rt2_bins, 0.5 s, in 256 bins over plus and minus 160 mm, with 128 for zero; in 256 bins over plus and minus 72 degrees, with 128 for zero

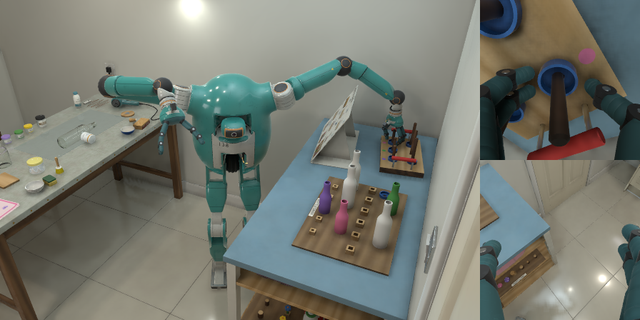R 532 -201 349, 72 27 -65, 35 -94 0, 126, tips 0 -75 146, 12 74 147, -12 74 147. L 24 812 51, -5 12 -99, -88 -48 -1, 54, tips 0 36 146, 12 -35 146, -12 -35 147. Base. Camera 1798 -74 1037, -86 5 -51, 7 100 -1

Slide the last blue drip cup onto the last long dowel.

0 128 128 128 128 128 128 0 128 128 128 128 128 128 128 128 128 131 127 182 127 127 125 143 128 128 128 128 128 128 128 128 128 128 128 128
